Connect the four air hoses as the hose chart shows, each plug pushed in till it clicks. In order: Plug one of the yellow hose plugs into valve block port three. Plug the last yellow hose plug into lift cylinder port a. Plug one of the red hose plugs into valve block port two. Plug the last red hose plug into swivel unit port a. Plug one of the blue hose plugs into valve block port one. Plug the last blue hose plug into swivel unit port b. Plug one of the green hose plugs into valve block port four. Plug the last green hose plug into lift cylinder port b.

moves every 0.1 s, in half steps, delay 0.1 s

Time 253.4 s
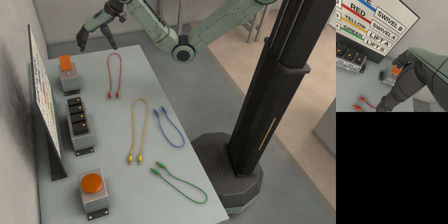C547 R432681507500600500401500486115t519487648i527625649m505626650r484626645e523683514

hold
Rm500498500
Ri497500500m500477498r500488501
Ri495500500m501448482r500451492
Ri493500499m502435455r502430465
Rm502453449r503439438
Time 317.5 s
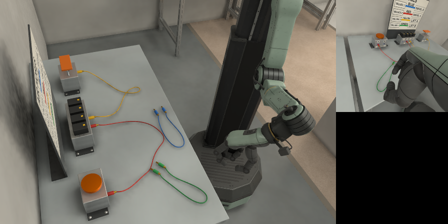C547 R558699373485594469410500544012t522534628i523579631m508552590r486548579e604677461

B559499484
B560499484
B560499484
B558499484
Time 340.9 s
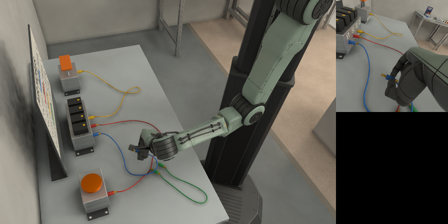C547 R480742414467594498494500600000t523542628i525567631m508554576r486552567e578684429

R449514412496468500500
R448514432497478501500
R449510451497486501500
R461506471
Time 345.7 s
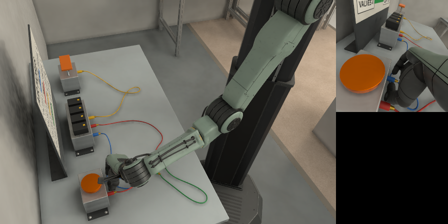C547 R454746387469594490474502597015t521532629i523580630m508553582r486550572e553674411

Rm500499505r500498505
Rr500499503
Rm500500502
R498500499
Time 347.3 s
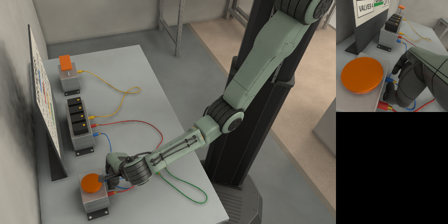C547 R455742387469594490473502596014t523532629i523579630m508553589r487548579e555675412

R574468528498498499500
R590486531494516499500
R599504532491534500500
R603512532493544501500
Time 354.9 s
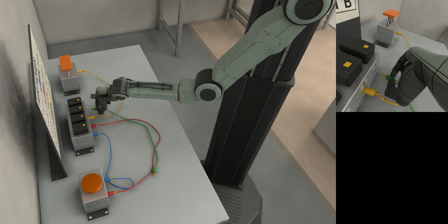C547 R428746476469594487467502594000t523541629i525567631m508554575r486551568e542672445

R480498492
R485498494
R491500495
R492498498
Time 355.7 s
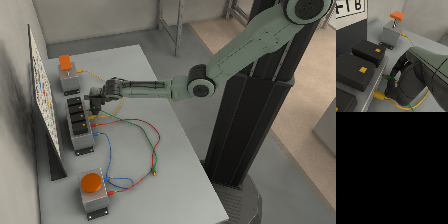C547 R423746474471595487465502594000t523541629i525567631m508554575r486551568e536669445

Rt502512495i502488493m500500501
R494498499500508500500t503518491i503482488
R491498500500518500500t503520490i504481487
R486498497500514500500
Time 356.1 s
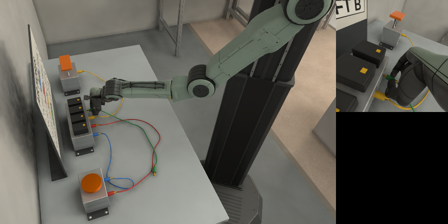C547 R423746474470595488467502594000t522542629i525567631m508554576r486551568e535668444

R480498494500508500500t504521489i504480486
R478500495m500500499
R474500493
R473498490
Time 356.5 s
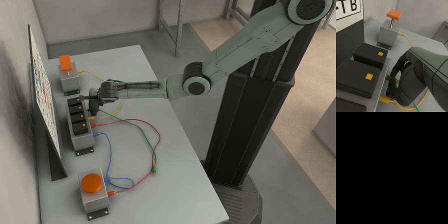C547 R421746474470595490474502597000t520542629i525567631m508554576r486551568e530664444

R472498490t506520489i503480487
hold
R480500494
hold
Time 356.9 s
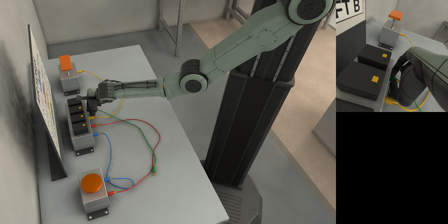C547 R419745473470595490475502597000t517543628i526567631m508554575r486551568e528662443

hold
R494500499
R504500502t506515493i502485491
R504500502t502505498i500494497
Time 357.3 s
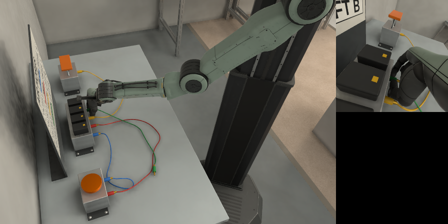C547 R419745473469595490474502597000t517543628i526567632m508554575r486551568e529663443

R504500502t499500500i500501500
Rt500499500
Ri501501500
Rt499498500i500501500
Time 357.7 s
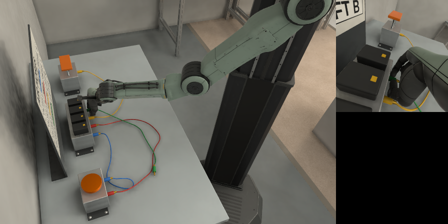C547 R419745473469595490474502597000t517542628i525569632m508554575r486551568e530664443

Rt499496499i500503499
Rt501492500i499509499m500499504r500499503
Rt503488502i498510499m500498508r500498507
Rt505487503i498507500m500498509r500497508
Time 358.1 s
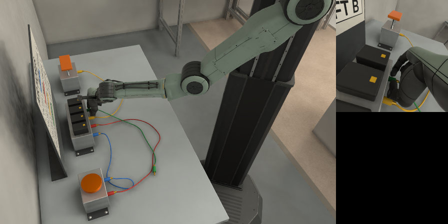C547 R419745474470595490474502597004t518540627i525572631m508554576r486551568e530664444

Rt505488502m500499509r500498508
Rt504490501m500500506
Rt503492500r500500503
R499508493m500501502r500500502
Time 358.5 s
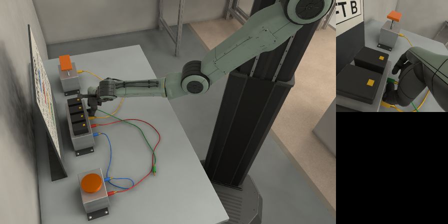C547 R419745474469595489474503597016t523530629i523579631m508552587r487548578e530664444

R498506495t500497500
Rt500499501
R499506497t499500500
Rt498501500
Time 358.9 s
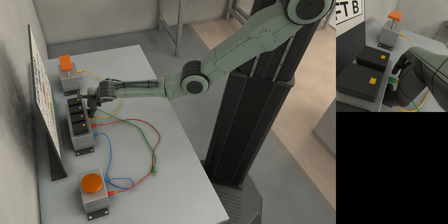C547 R419745474470595489474503597020t525527628i523579631m508553589r487548580e530664444

Rt498502500
Rt498503500
R501504498t498503500
R504498500t498503499
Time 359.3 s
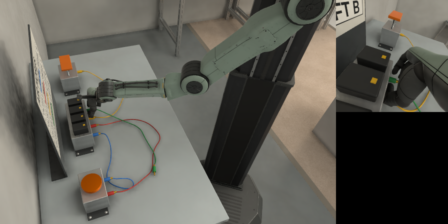C547 R419745473469595489474503597018t524529628i523579631m508553589r487548580e529664444

R508488502t498503499
R519472508502496501500
R530458511502492501500t500501501
R542456506500488500500t500501501
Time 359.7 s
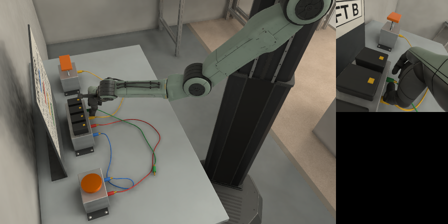C547 R421742474470595489473502596014t522532627i523579631m508553589r487548580e534667444

R548460496500484500500
R549462480500482500500
R550458452499478502500
R552456423499476502500
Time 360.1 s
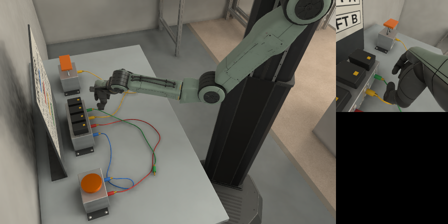C547 R431733473471595487463502593014t522533628i523579631m508553589r487548580e548675443

R555454409500476500500
R553452404500474500500
R553452404500474500500
R552454405497474501500
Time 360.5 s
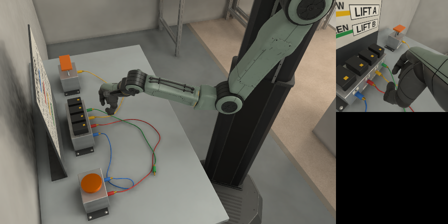C547 R443722455473595482447501585014t522533628i523579631m508553589r487548580e564682439

R551454403497474501500
R551452403498474499500
R553452404498474499500
R552452405497474501500
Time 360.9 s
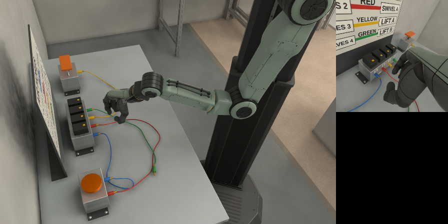C547 R456712434476594477432500573014t522533628i523579631m508553589r487548580e575684436

R552454405497474501500
R547456412498476499500
R534468435498482499500
R521480457498488499500
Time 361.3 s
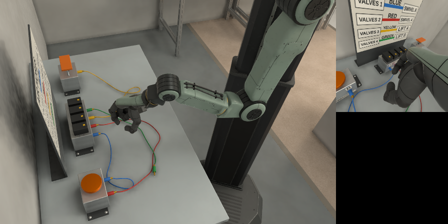C547 R467702414479594473420499560014t522533628i523579631m508553589r487548580e582685435

R508490480
R501496494
hold
hold
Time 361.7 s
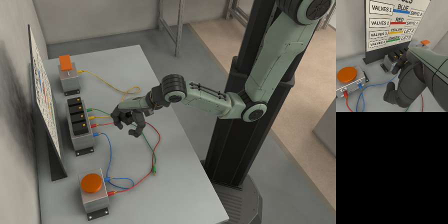C547 R470699408481594472417500556014t522533628i523579631m508553589r487548580e582685434

B500500502
B500500509
B500500521
R501500498 B500500534
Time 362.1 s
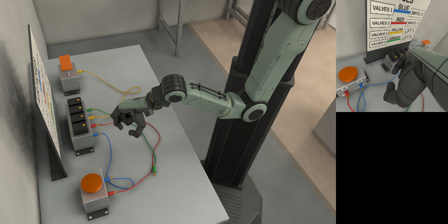C547 R471699407482594471416500555014t522533628i523579631m508553589r487548580e582685434

B500500545
B500500552
R503500499 B500500556
B500500557
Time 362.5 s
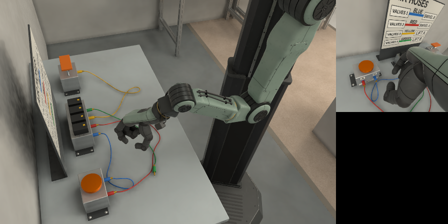C547 R478699391485594469410500544014t522533628i523579631m508553589r487548580e585685433

B500500554
B500500547
B500500538
B500500527
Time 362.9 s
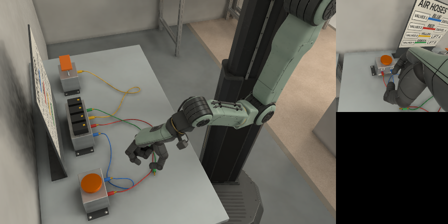C547 R491699372490594467404500528014t522533628i523579631m508553589r487548580e590685431

B500500514
R496500503 B496500501
B487500492
B474500484
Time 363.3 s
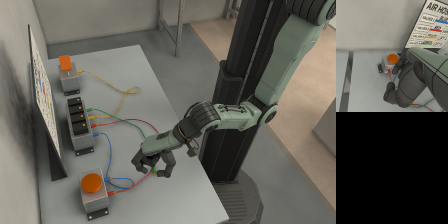C547 R495699368492594467403500523014t522533628i523579631m508553589r487548580e591685431

B462501478
B454501473
B449501471
B447502470
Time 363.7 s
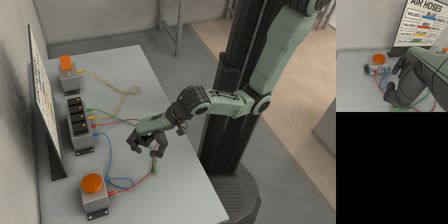C547 R489699390490594468404500530014t522533628i523579631m508553589r487548580e588685447

R501500498 B449502470
B454501475
B462501480
B474501485
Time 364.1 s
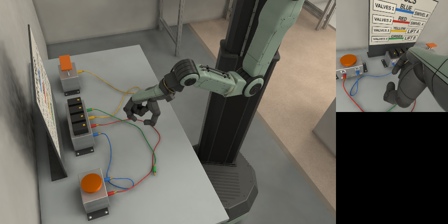C547 R482699423487594468407500538014t522533628i523579631m508553589r487548580e586685470

R501500494 B487500493
R501502489
hold
hold
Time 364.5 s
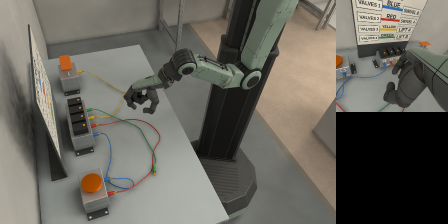C547 R481699433486594468408500540014t522533628i523579631m508553589r487548580e586685478

hold
hold
hold
hold
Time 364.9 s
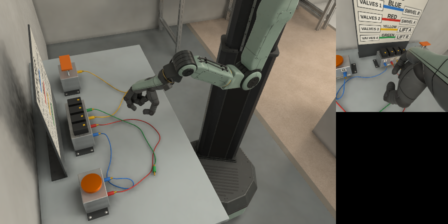C547 R481699433486594469409500540014t522533628i523579631m508553589r487548580e586685477

hold
R500504500
R501512503e500512500
R501522503e500526500
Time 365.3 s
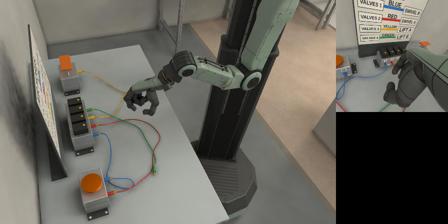C547 R481699432486594469409500540014t522533628i523579631m508553589r487548580e586685477

R500534500e498536499
R499544497e500540500
R499552497e504542502
R500550500e504540502
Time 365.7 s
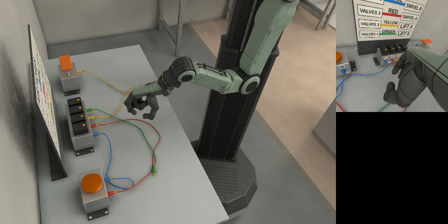C547 R481707432486594469409500540014t522533628i523579631m508553589r487548580e587692478

R502540501e502540501
R502536501e500540500
R500538500e500540500
R500542500e500540500
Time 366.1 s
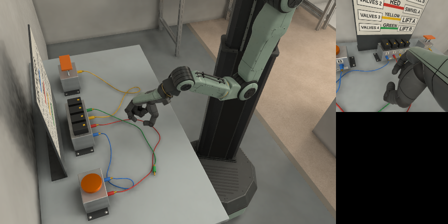C547 R481717432486594469409500540014t522533628i523579631m508553589r487548580e587701478

R500542500e500540500
R500538500e500540500
R500538500e500540500
R500538500e500540500
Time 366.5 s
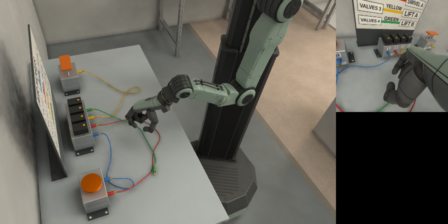C547 R481726432486594469409500540014t522533628i523579631m508553589r487548580e587710478

R500538500e500540500
R500538500e500540500
R500540500e500540500
R500540500e500540500
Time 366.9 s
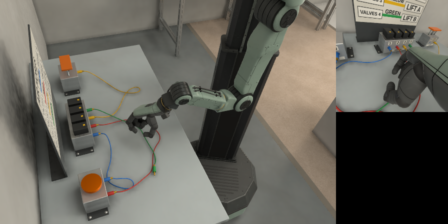C547 R481735432486594469409500540014t522533628i523579631m508553589r487548580e587719478

R500538500e500540500
R500532500e496540498
R500522500e495534497
hold
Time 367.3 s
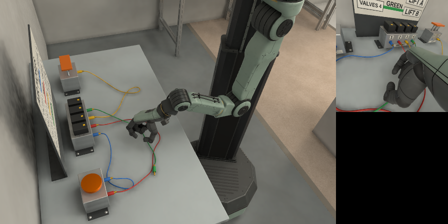C547 R481743432486594469409500540014t522533628i523579631m508553589r487548580e587728478

hold
hold
hold
R508502489501492503500
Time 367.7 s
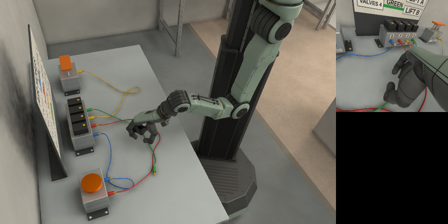C547 R481744432486594469409500540014t522533628i523579631m508553589r487548580e586730477

R518500474502484505500
R532498456503472511500
R544498442504460514500
R548500435503456515500
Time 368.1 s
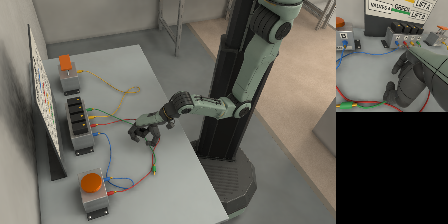C547 R485744427486594469404495529014t522533628i523579631m508553589r487548580e590730479

R547500437501458516500
R537500452498466512500
R523498469498478508500
R510500485498490504500
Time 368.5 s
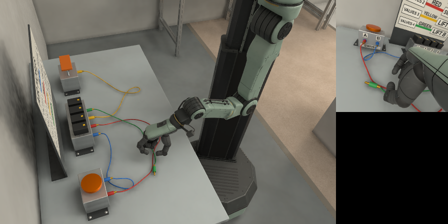C547 R495743414485593466401484499014t522533628i523579631m508553589r487548580e597731483

R503500495
hold
hold
R502512492500498500500
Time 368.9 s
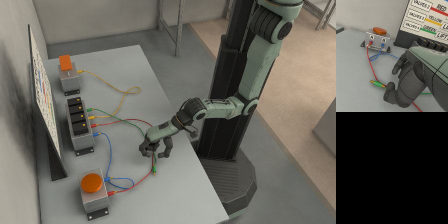C547 R496743412485593465402483495014t522533628i523579631m508553589r487548580e598731484

R502522483
R501532476500496500500
R503538472
R504536480498498499500
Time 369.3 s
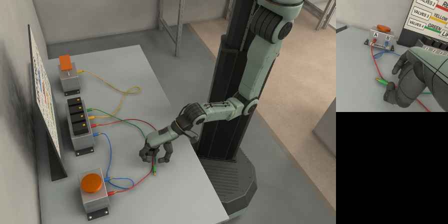C547 R496749408486593465402483492014t522533628i523579631m508553589r487548580e598731484

R503528490t500501500i500498499
R500520496t500505501i500495500
R501514498t500505500
Ri500495500
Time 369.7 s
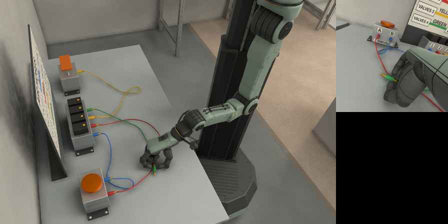C547 R497754405487592464402483492009t522536629i523576631m508553589r487548580e598731484

R500504500i501495500
Rt500501500i501495500
Rt500501501i501495500
Rt500502501i500495500
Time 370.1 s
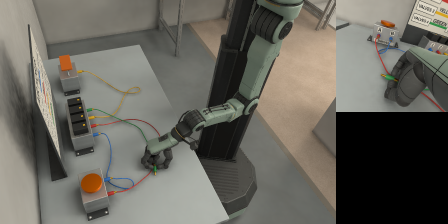C547 R497755405487592464402483492003t522539628i524570631m508553589r487548580e599731484

Rt500503501i500495500
Rt500501500i500500499
Rt500503498i501497497m500500499r500500499
Rm500500497r500501497
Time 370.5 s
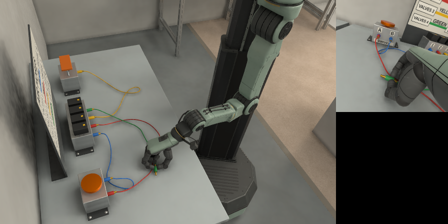C547 R497755405487592464402483492001t523540629i524568631m508553589r487548580e599731484

Rt500503499i501495499m500500496r500500497
R500498500m500500496r500500497
R499494502t500504499i501495498m500500496r500500497
R499486502t500505498i500494497m500500496r500500497
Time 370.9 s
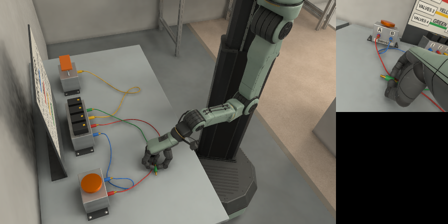C547 R497755405487592464402483492000t523540628i525567631m508553585r487548576e599731484

R501476503t500506498m500500496r500500497
R500464504i501494497m500500496r500501497
R499456506m500500496r500501497
R500458504
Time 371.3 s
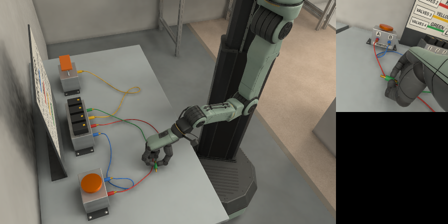C547 R497748406487592464402483492000t522541629i525567631m508553580r486549572e598731484

R499470502m500501497r500501497
R499486502
R500496500
Rm500500499r500501498
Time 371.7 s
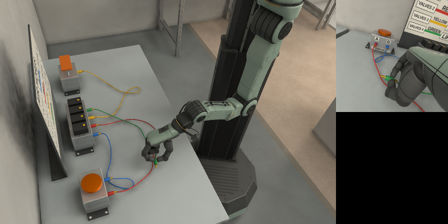C547 R497743407487592464402483492001t522541629i525567631m508554576r486550569e596731483

hold
R498500504
R490498519500506500500
R478494542501514498500
R462492573502522496500
